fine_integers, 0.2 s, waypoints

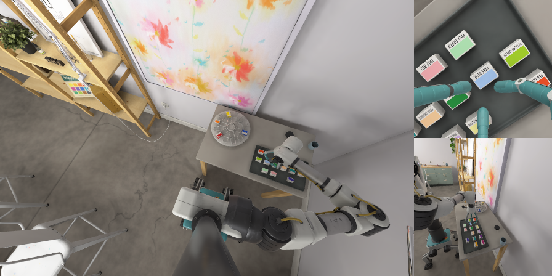R 413 -302 52, 0 0 -100, 94 34 0, 35, tips 0 -25 199, 21 12 199, -21 12 199. Base. Camera 34 7 1129, 34 12 -93, 31 -95 -1
41315,-30210,5201,17963,25732,34,3544,0,-2470,19913,2077,1188,19879,-2059,1179,19925,0,0,0

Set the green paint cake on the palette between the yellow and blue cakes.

39922,-33650,4572,16627,26694,-62,3549,0,-2476,19910,2098,1214,19873,-2078,1148,19918,-5,5,-3
